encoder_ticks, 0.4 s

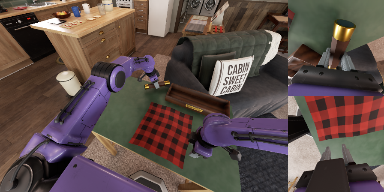R joints 153 23 34 138 -40 -50 -3, 327 -130 83, 0 0 -100, 100 -9 0, 38. L joints 109 -1 5 46 32 -59 -45, 710 146 44, 22 -30 -93, 81 58 0, 37. Torso joints 678. Base. Camera 125 27 591, 62 23 -75, 35 -94 0
3789,2310,2430,3620,1597,1481,2011,38,3291,2032,2109,2570,2415,1373,1536,37,678,0,0,2048

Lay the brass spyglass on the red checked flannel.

3791,2310,2431,3621,1598,1480,2011,38,3513,2040,2130,2883,2419,1453,1428,27,677,0,0,2048
